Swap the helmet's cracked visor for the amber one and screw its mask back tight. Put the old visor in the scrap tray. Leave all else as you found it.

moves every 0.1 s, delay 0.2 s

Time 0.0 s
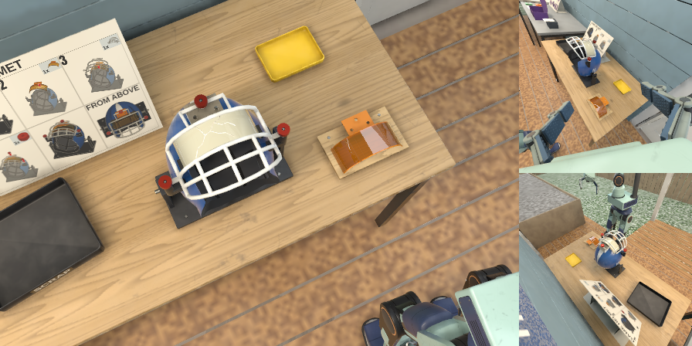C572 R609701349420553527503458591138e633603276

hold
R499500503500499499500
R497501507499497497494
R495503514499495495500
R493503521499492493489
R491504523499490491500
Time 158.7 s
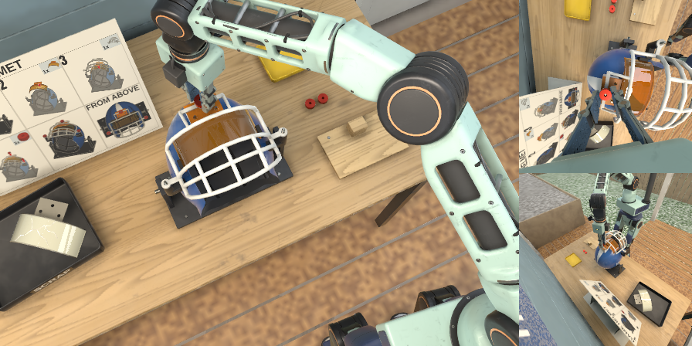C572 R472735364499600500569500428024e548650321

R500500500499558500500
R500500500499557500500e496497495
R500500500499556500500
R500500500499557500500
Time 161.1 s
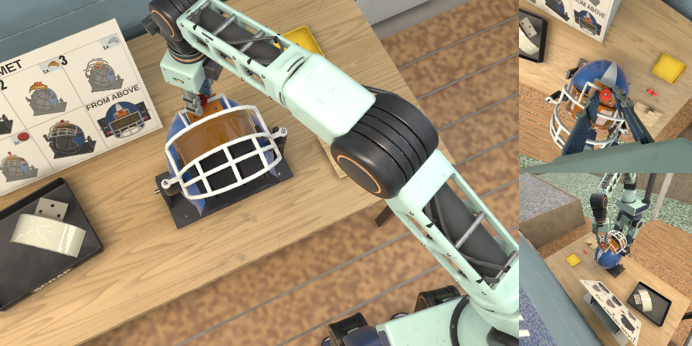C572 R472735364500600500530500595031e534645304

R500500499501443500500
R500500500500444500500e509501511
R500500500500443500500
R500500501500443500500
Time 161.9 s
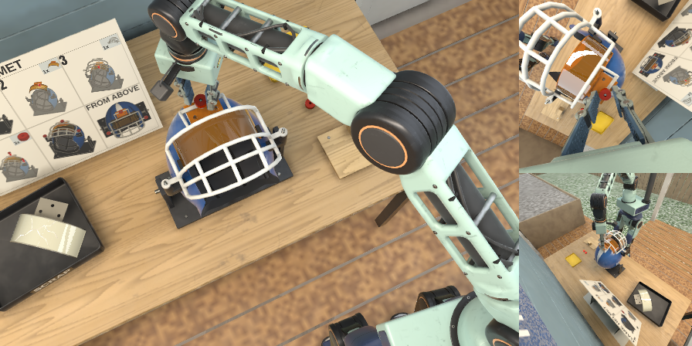C572 R472735363500600500401500515031e540646311

R500500500500444500500
R500500500501443500500
R500500500501443501500
R500500500500443500500
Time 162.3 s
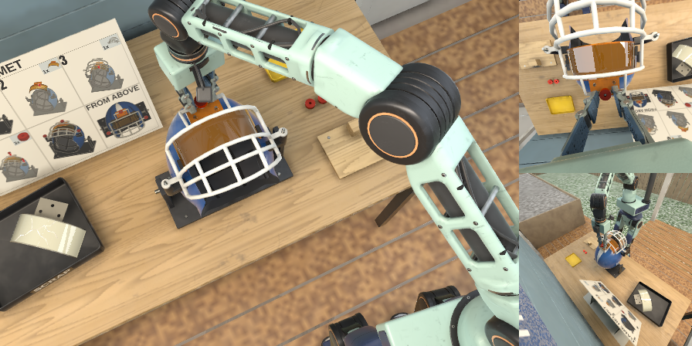C572 R472735364500600500423500436032e542647315

R500500500500444500500e507507510
R499500500500443500500
R500500500501443500500
R500500500501443500500
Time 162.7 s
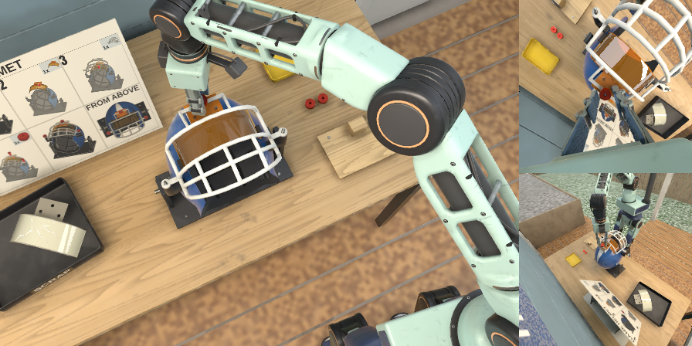C572 R472735363500600500509500400031e546649319

R500500500500443500500
R500500500500444500500
R500500500500444500500
R500500500500444500500
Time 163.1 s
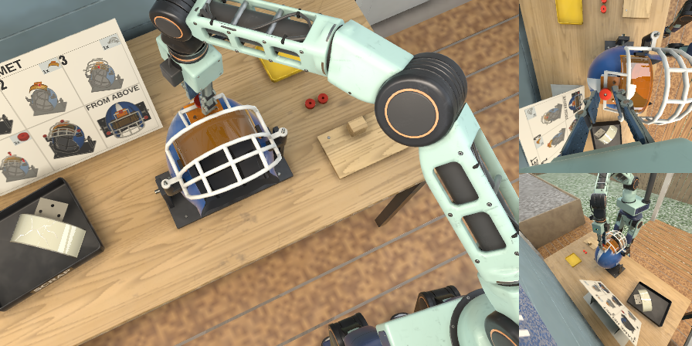C572 R472735364500600500575500434031e547651321

R500500500501443501500e507507509
R500500500501443501500
R501500500500443500500
R499500500500456500500
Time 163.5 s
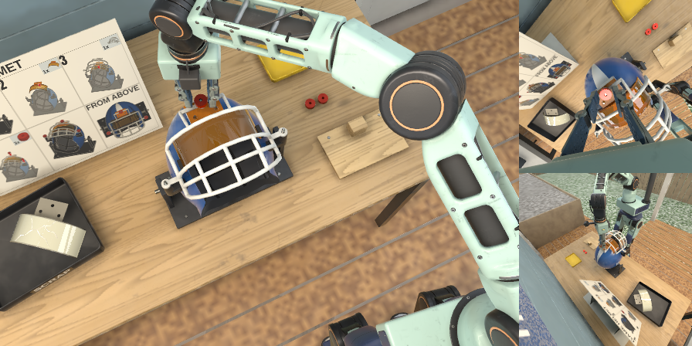C572 R472735364500600500599500512031e550654324

R500501500500479500500
hold
R500500500
R499500500500500500500
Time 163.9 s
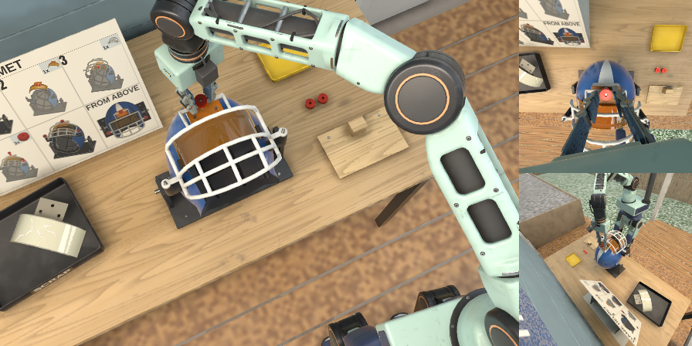C572 R472735364500600500574500567031e551656326

hold
R500500500
R500499500500501500468
R500499500500502500500
R500500500500514500500
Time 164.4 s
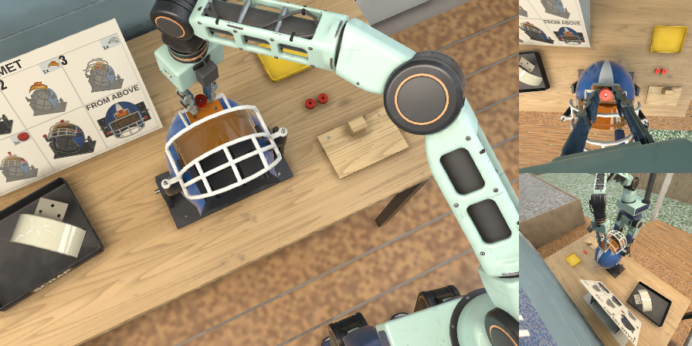C572 R472735364500600500574500568031e550656326

R500500500500536500500
R500500500500552500500
R500501500500556500500
R500501500499557500500e498495496
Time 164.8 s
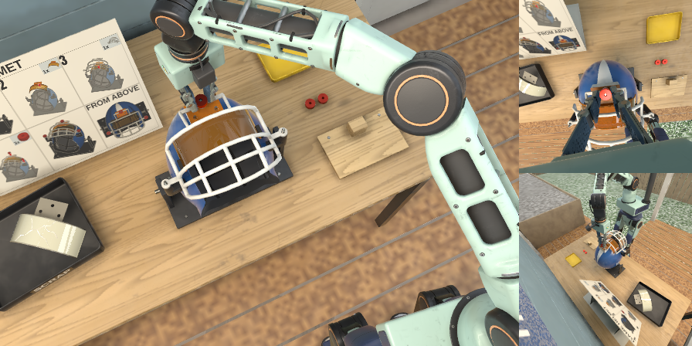C572 R472735364500600500589500546025e550655325

R500501500499557500500
R500501500499557500500
R500501500500557500500
R499501500500557499500
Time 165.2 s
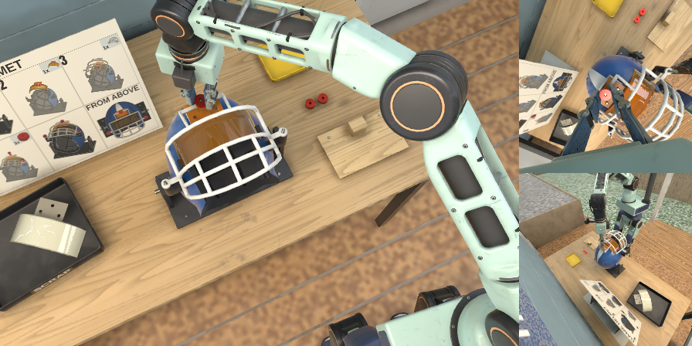C572 R472735364500600500593500464024e549652323

R499501500499557499500
R499501500499557500500
R500501500499557500500e496497495
R500501500499557500500
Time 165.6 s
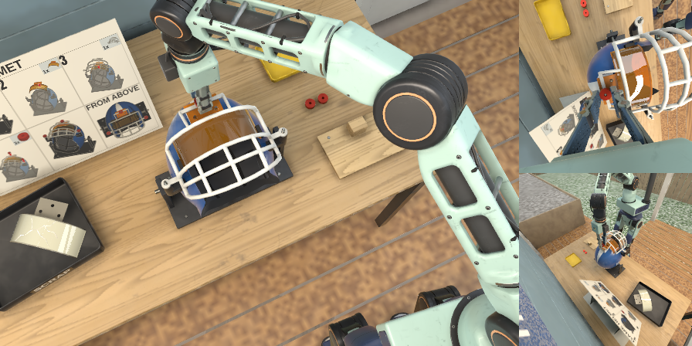C572 R472735364500600500533500406024e546649319

R500501500499556500500
R499501500499557500500
R499501500499557500500
R500501500499557500500
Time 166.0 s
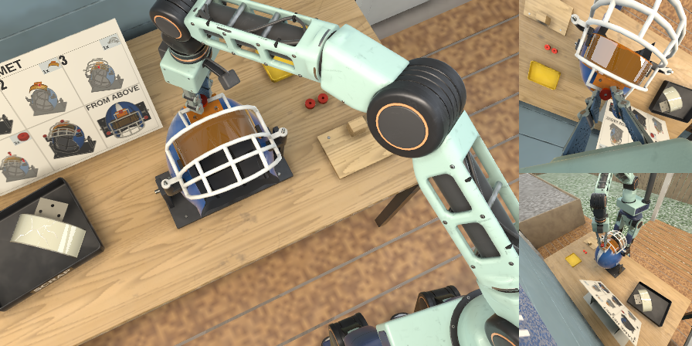C572 R472735364500600500451500413024e544647316

R500501500499556500500
R500501500499557500500
R500501500500557500500
R500501500500557500500e496498494
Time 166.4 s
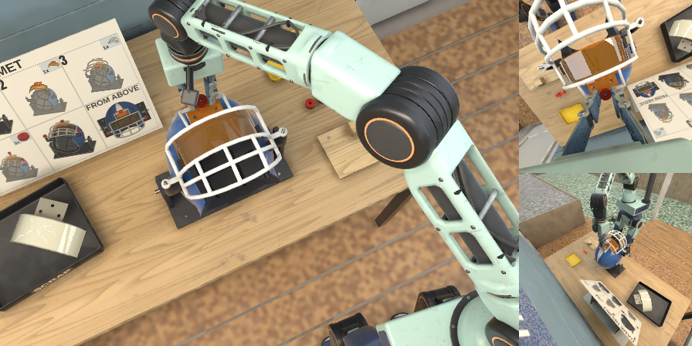C572 R472735364500600500402500480024e541646312

R500501500500557500500
R500501500500557500500
R500501500500556500500
R500502500499557500500
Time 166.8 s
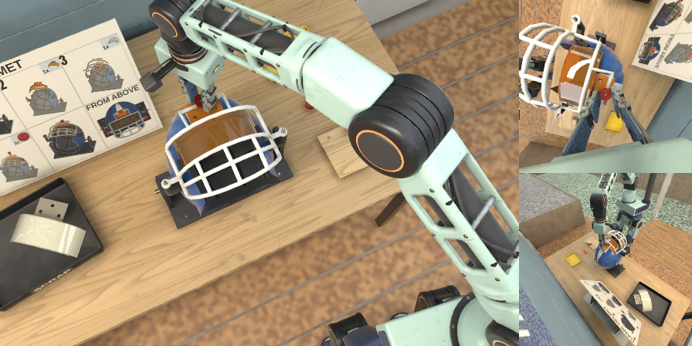C572 R472735364500600500421500562024e538645309

R500502500499556500500
R500502500499556499500
R500502500499557499500
R500502500499544499510
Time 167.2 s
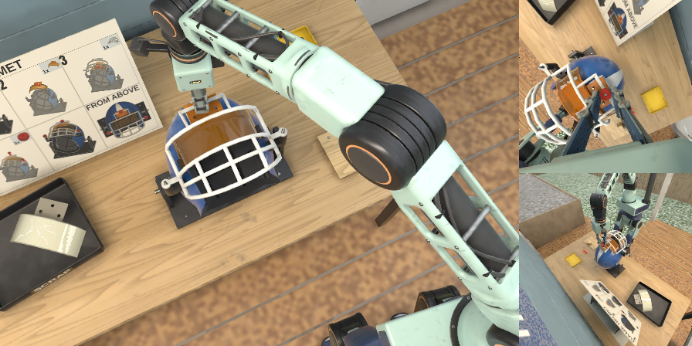C572 R472735364499600500494500600024e535645306

R500501500500521500507
R500501500500492500500
R500499500500465500500
R500500500500450500500
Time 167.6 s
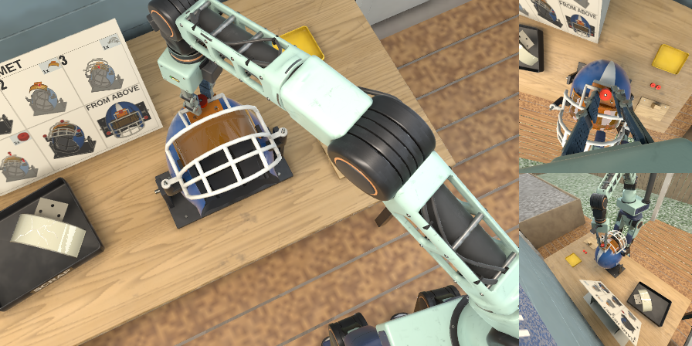C572 R472735364500600500552500585032e533645303

R500500500500445500500
R500500500501444500500e509499510
R500500500501444500500
R500500500500445500500
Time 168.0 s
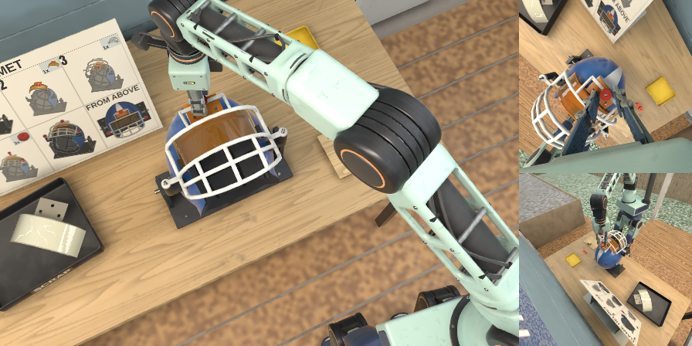C572 R472735363500600500491500600032e535645305

R500500500500445500500
R500500500500445500500
R500500500500446500500
R500500500500446500500
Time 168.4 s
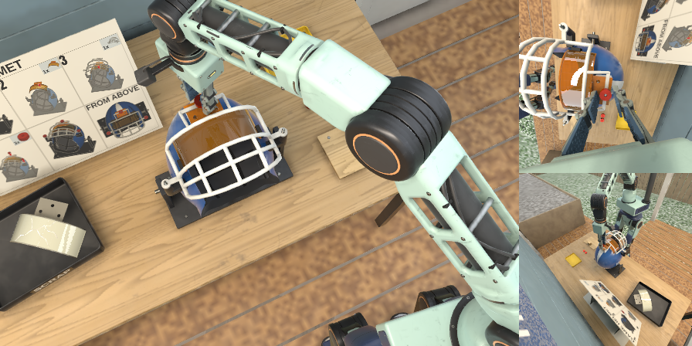C572 R472735363500600500420500560032e538645309

R500500500500445500500
R500500500500444500500
R500500500500445500500
R500500500500445500500
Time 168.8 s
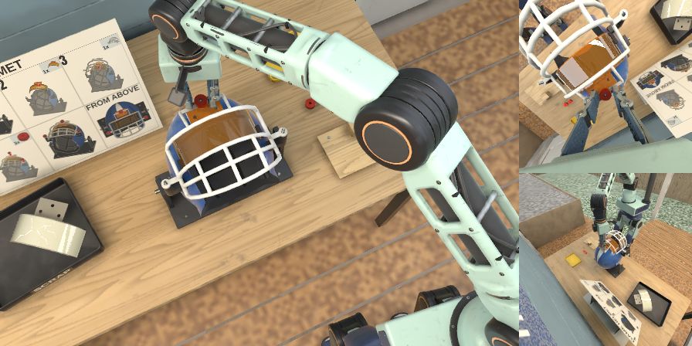C572 R472735363500600500402500482032e541646312

R500500500500445500500
R500500500500445500500
R500500500500445500500e508505510
R500500500500446500500
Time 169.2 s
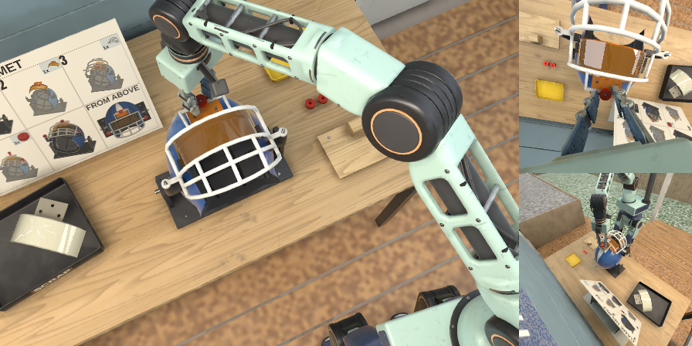C572 R472735364500600500447500415032e543647316

R500500500501446501500
R500500500501445501500
R500500500500445500500
R500500501500446500500
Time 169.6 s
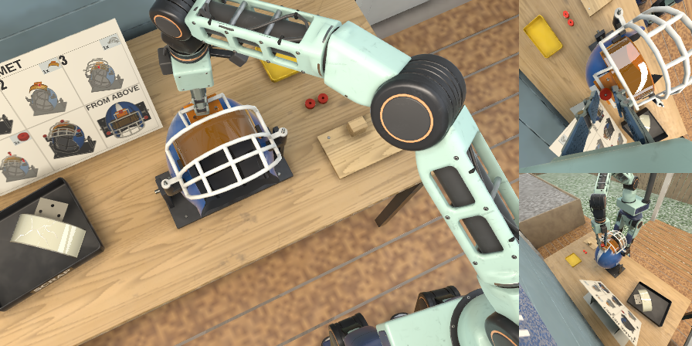C572 R472735364500600500526500403032e546649319

R499500500501445500500
R500500499501458500468
hold
R500500500500510500500
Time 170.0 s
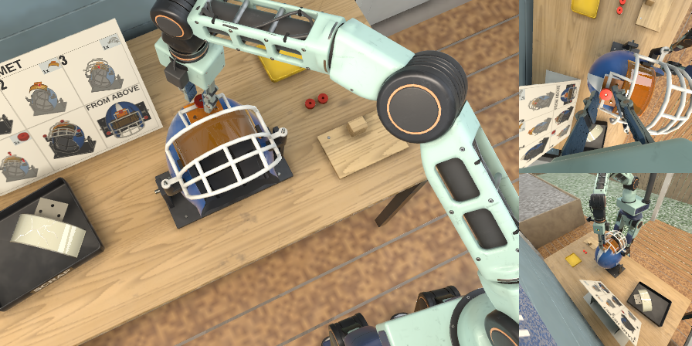C572 R472735364500600500589500454032e548651322

R500500500500536500500e498498498
R500500500499552500500
R500500500499557500500
R500500500500558500500
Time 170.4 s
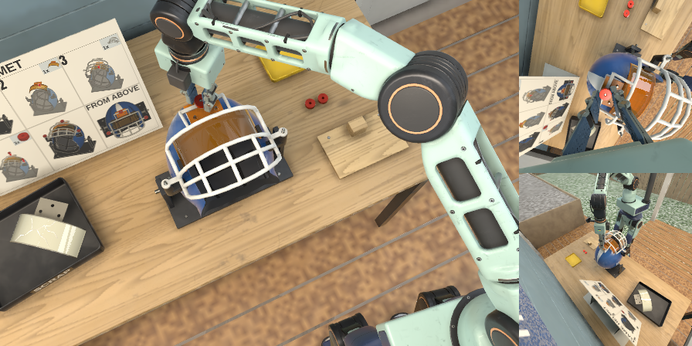C572 R472735363500600500585500447024e548651322

R500500500500558499500
R500500500499557499500
R500500500499557500500
R500500500499557500500
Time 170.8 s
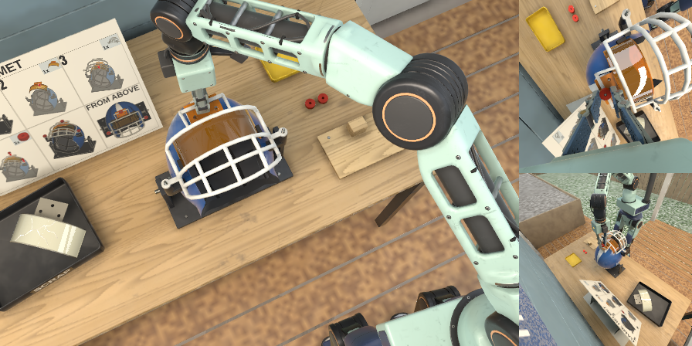C572 R472735364500600500515500401024e546649319

R500500500499558500500
R500500500499558500500
R500500500499557500500e496499495
R500500500499556500500
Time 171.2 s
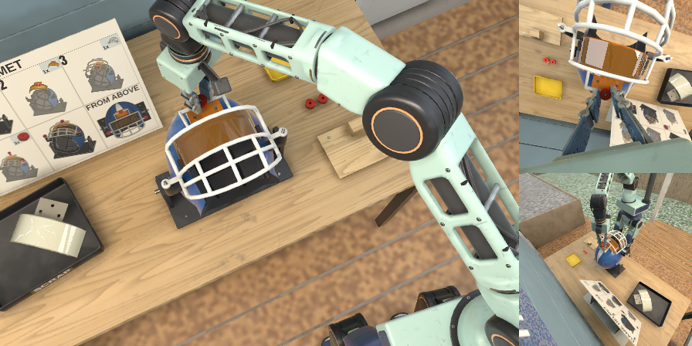C572 R472735364500600500434500425024e543647315

R500500499499558500500
R500500499500558500500
R500500499500557500500
R500500499500558500500
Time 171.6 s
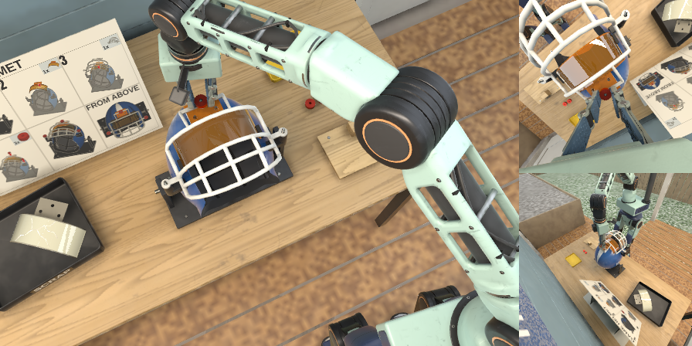C572 R472735364500600500400500501024e540646312

R500500500500558500500
R500500500500545500500
R500500500500526500500
R499500500500512500500
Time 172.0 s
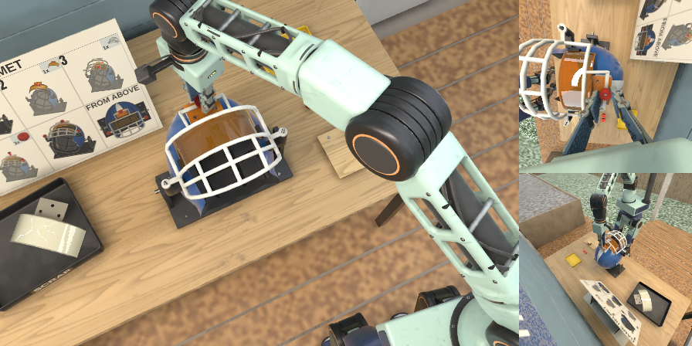C572 R472735364500600500436500577024e537645308

R499500500500507500500
R499500500500505500500
hold
hold
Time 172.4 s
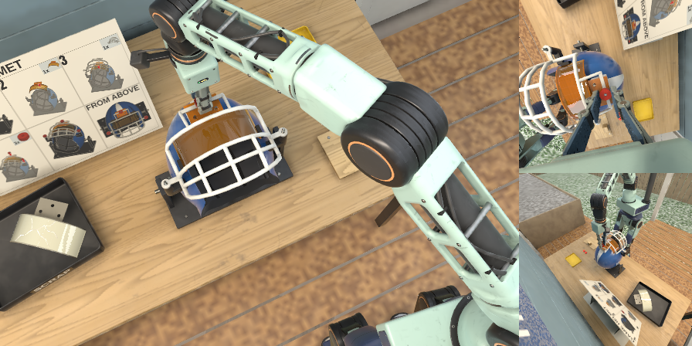C572 R472735364500600500459500591024e536645307

R500500500499500500510
R500500500499500500508
R500500500500500500500
hold
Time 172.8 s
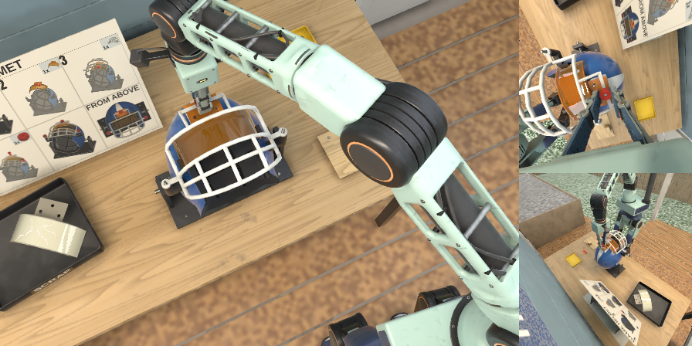C572 R472735364500600500461500592025e536645307

hold
R500500500
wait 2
R500500500500499500500
R500500500500495500500
R500500500500480500500
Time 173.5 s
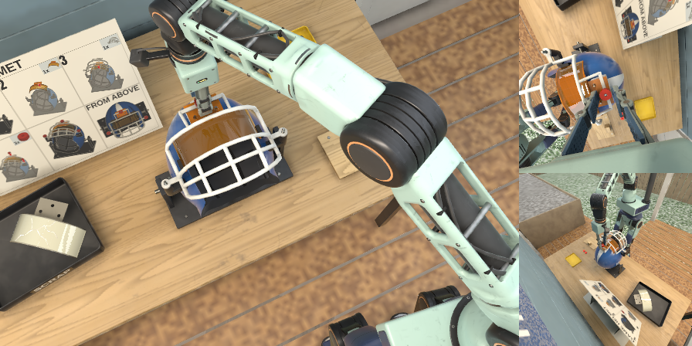C572 R472735364500600500461500592032e536645307

R500500500500463500500
R500500501500456500500
R500500501500454500500
R500500500501455500500e508501509
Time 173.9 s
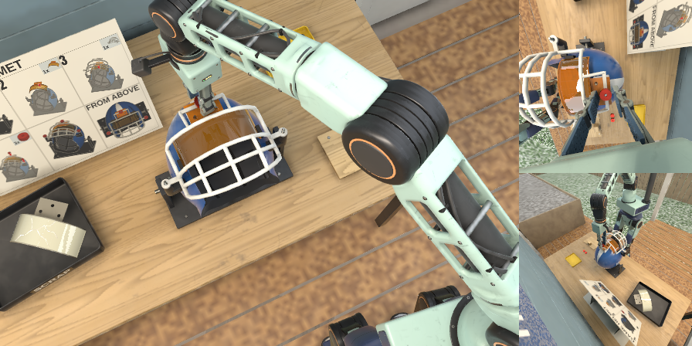C572 R472735363500600500436500577032e537645308

R501500500501458500468
R501500500500475500500
R500500499499495500500
R500500499500517500500
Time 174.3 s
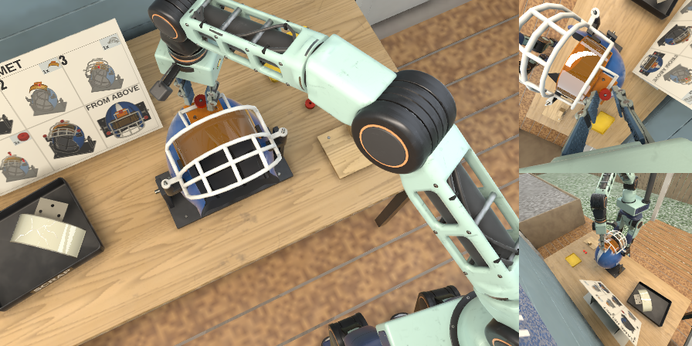C572 R472735364500600500402500521029e540646311

R500500499500533500500
R500500499499540500500
R500500499499542500500
R500500499500542500500
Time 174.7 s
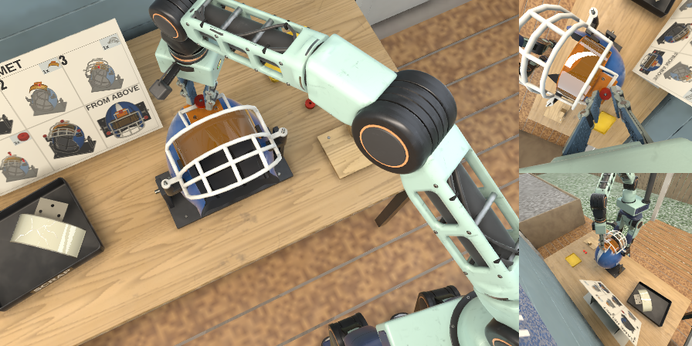C572 R472735364500600500407500537024e540645311

R499500499500538500500
R499501500500527500500
R499501500500514500500
R499501500500508500500
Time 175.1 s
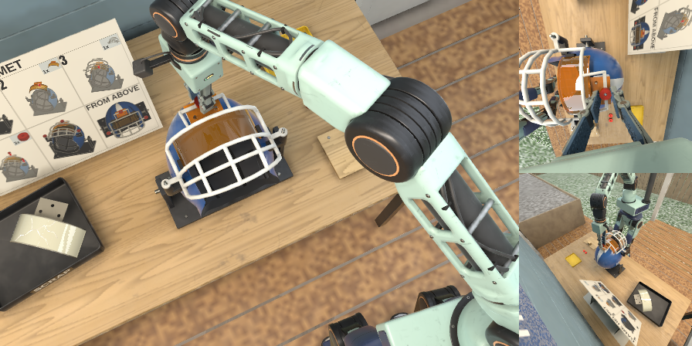C572 R473735364500600500446500584024e537645308

R499501500500506500500
hold
R499501500500501500500
hold
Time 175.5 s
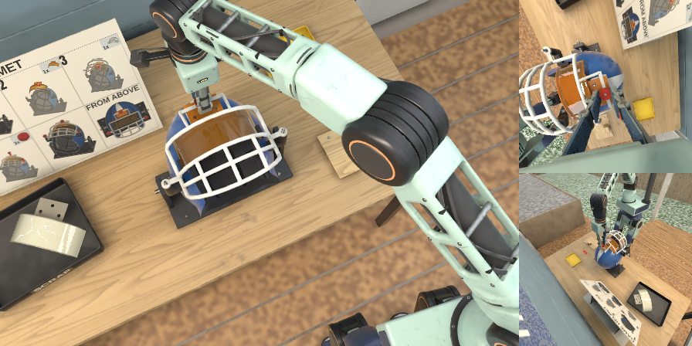C572 R473735364500600500460500592024e537645307

hold
R499501500500500500510
R499501500500500500508
hold
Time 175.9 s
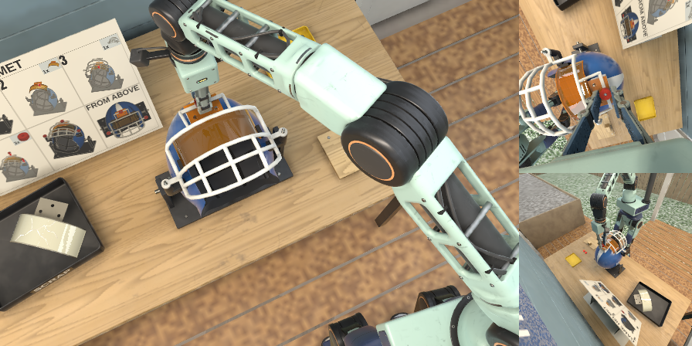C572 R473735364500600500461500592024e537645307

hold
hold
hold
R501500500500499500500
R501499500500494500500
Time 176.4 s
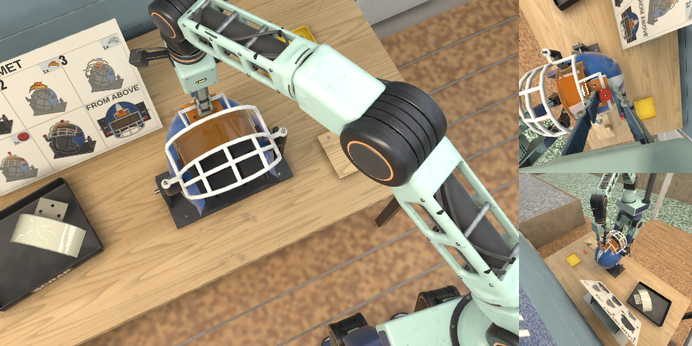C572 R472735364500600500461500592032e536645307

R500499500500474500500
R500500500500452500500
R500501500500443500500
R500500500500441500500
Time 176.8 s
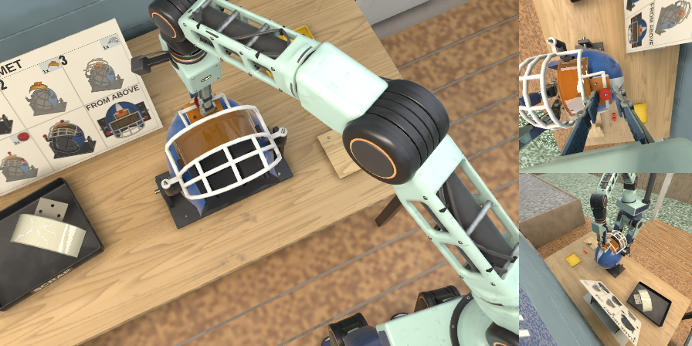C572 R472735363500600500438500578032e537645308

R500500500500440500500
R500500500500441500500
R500500500500442500500
R500500500500446501468e509502510
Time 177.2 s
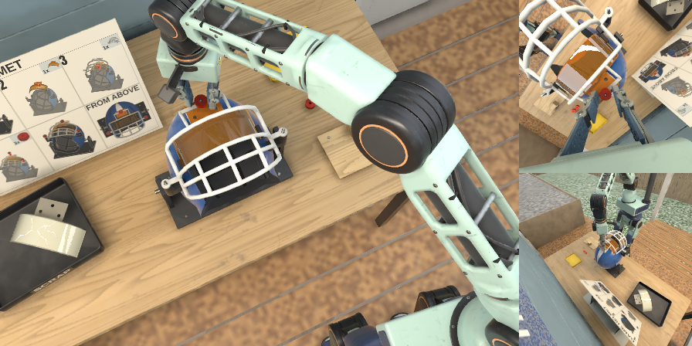C572 R472735364500600500400500501032e540646311

R500500500500467501500
R500500500500493500500
R500500500500523500500
R500500500500545500500
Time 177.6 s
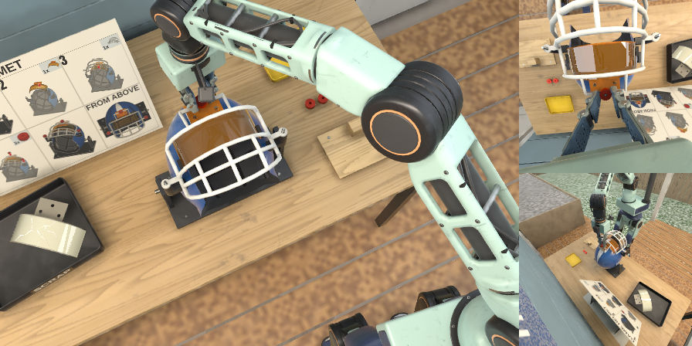C572 R472735364500600499418499443025e543647315

R500500500500554500500
R500500500499556500500
R500500500499555500500
R500500500500556499500
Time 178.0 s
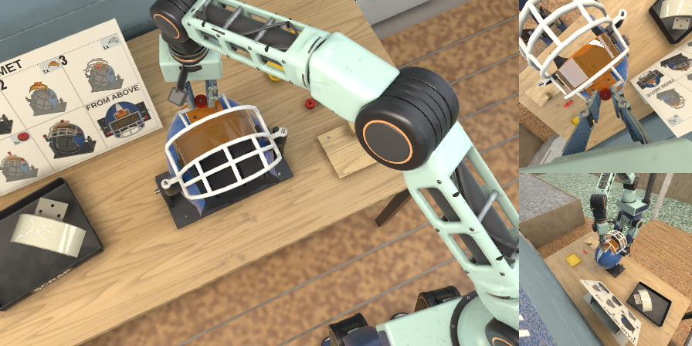C572 R472735363500600500400500504024e541646312

R500500500500556499500
R500500500500554500500e496499494
R500500500500537500500
R500500500500519500500
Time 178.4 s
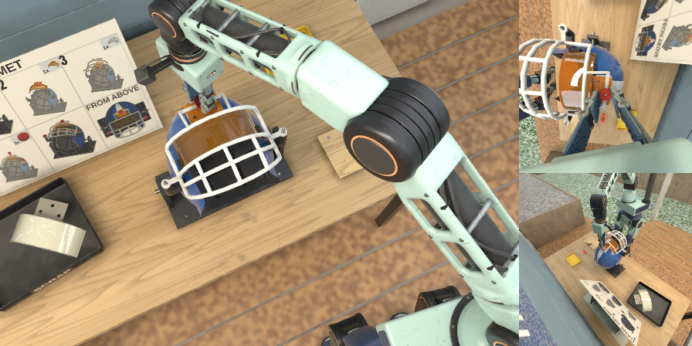C572 R472735363500600500442500581025e537645308

R500500500500510500500
R500500500500508500500
hold
hold
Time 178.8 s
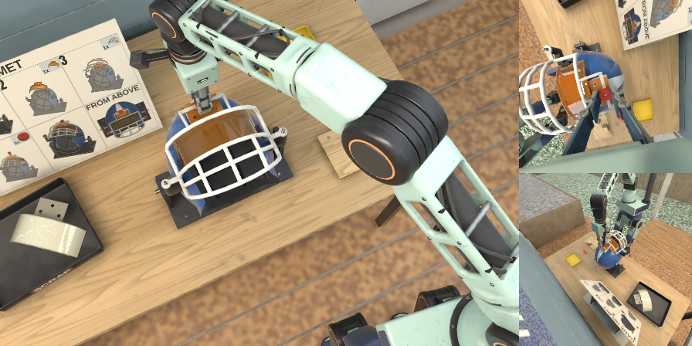C572 R472735364500600500458500591024e537645307

R500500500500501500510
R500500500500501500507
hold
hold
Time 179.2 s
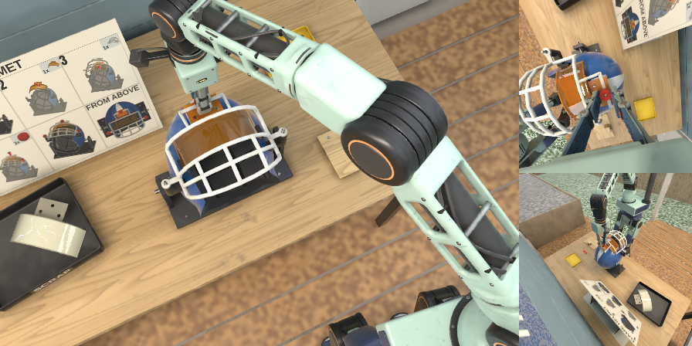C572 R472735364500600500461500592027e537645307

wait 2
R500491500
R501481501500499500500
R505473506500494500500
R511473513500488500503
